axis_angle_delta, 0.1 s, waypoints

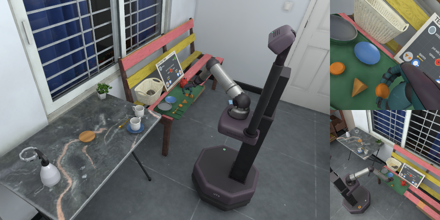R 575 -375 569, 0 0 -100, 100 4 0, 30, tips 15 24 124, 24 68 125, 6 69 125, -10 40 60, -21 39 54. Base. Camera -6 1347 1771, 33 -71 -62, -88 -46 7

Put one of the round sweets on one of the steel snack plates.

position: 4.5 10.4 1.0; rotation: 0.01 0.00 -1.00 19.3; gripper: 1.5; thumb: 0.1 0.9 -0.2; index: -0.1 -0.4 -0.1; middle: 0.0 -0.5 -0.1; ring: 0.0 0.1 -0.3; little: 0.0 0.1 -0.2
base: 0.0 0.0 0.0
